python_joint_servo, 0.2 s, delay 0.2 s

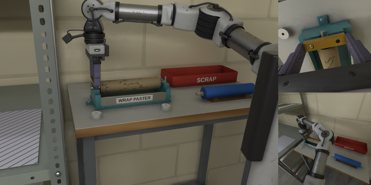R joints -19 109 -94 71 -71 92 -17, 587 504 91, -1 1 -100, 96 28 -1, 76. Torso joints 553. Camera -228 385 350, 94 -4 -35, -3 -100 3
arm.servo_j([-0.323, 1.898, -1.635, 1.243, -1.231, 1.604, -0.293])
arm.gripper.move(0.076)
torso.move(0.553)

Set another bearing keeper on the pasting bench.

arm.servo_j([-0.259, 1.942, -1.553, 1.331, -1.207, 1.659, -0.532])
arm.gripper.move(0.066)
